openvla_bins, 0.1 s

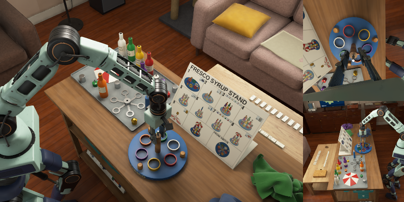R 27 150 1247, 1 65 76, -71 54 -45, 37. Base. Camera 1184, -1 -65 -76

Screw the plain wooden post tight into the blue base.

128 128 128 126 101 96 68 128 128 128
